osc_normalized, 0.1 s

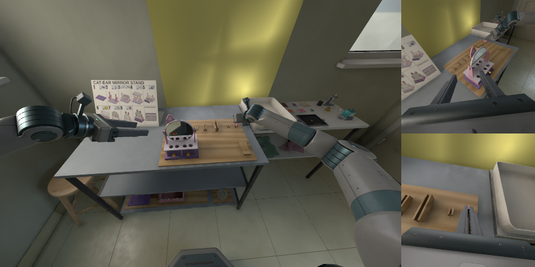R 833 -284 56, 71 2 -70, 3 -100 0, 4. L 568 224 238, 60 -54 -59, -66 -75 1, 70. Base. Head -3 42. Camera 139 -4 590, 74 -4 -67, -5 -100 0

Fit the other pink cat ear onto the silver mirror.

[0.000, 0.000, 0.037, 0.000, 0.000, 0.000, 1.00, 0.000, 0.000, 0.000, 0.000, 0.000, 0.000, -0.09, 0.000, 0.000, 0.000, 0.000, 0.000]
